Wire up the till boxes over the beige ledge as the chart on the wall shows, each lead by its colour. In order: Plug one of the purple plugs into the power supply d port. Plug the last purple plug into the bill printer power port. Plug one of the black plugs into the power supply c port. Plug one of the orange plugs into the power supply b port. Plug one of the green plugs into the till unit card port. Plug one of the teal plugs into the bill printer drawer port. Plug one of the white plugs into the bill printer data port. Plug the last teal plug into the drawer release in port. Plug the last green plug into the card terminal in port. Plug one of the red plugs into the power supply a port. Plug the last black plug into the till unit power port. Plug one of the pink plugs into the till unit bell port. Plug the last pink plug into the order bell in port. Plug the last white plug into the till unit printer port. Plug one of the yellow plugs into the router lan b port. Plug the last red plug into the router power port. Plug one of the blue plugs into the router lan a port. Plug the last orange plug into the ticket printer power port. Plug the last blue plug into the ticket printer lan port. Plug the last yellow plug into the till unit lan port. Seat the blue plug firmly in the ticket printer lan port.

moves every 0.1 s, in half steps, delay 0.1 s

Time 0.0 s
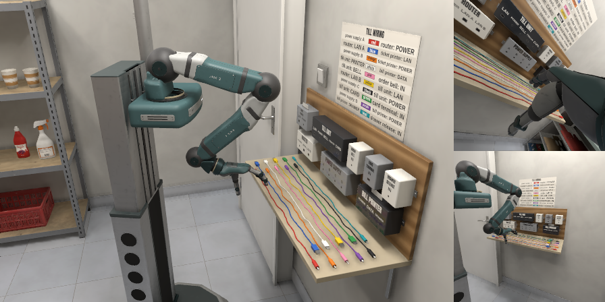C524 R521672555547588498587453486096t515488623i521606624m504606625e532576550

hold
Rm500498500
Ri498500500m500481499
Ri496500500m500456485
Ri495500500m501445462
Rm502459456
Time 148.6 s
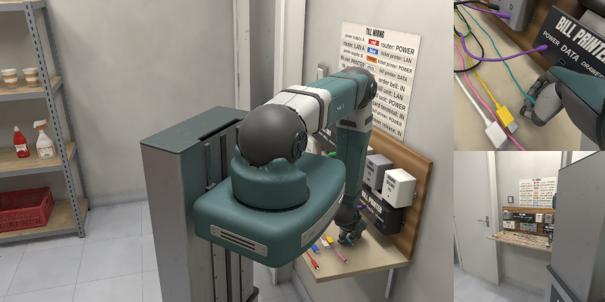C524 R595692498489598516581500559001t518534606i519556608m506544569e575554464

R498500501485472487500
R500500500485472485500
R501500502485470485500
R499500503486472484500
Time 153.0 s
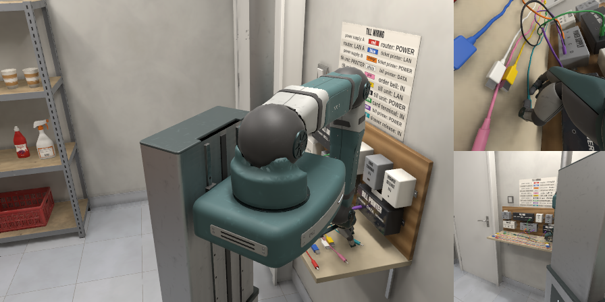C524 R599692497545589496510500599005t518532606i518561608m506543572e572555466

Ri501495500
Rt500499500i500495500
Rt500497500i500495500
Ri500495500
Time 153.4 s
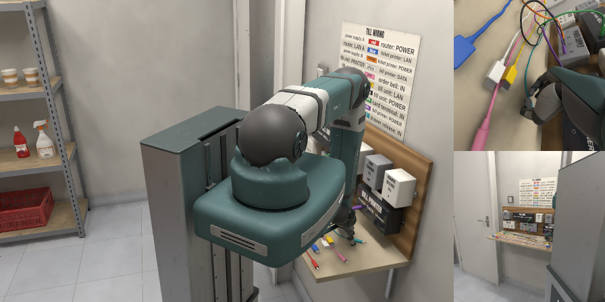C524 R599692497545589495510500599001t517534606i519555608m506544574e572555466

hold
Ri500496500
Ri500496500
hold
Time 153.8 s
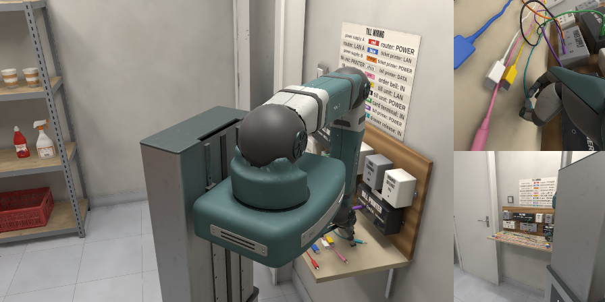C524 R600692497545589495510500599001t517532607i519552608m506544574e572555466

Rt500502499i500499499m500500499
Rt500504499i500499499m500500497
hold
Rm500500497
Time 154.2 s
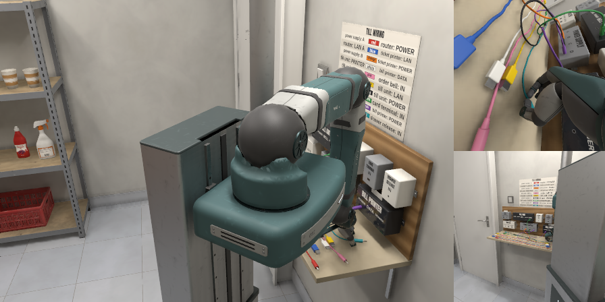C524 R600692497545589495510500599000t517533606i519551607m507544573e572555466

Ri500498499m500500497
Ri500497499m500500497
hold
hold
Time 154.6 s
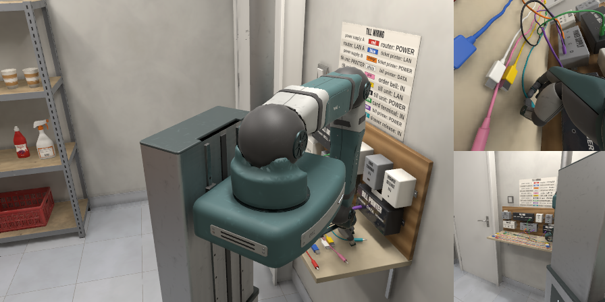C524 R599692497545589495510500599000t517534607i519551607m507544569e572555466

hold
hold
hold
hold
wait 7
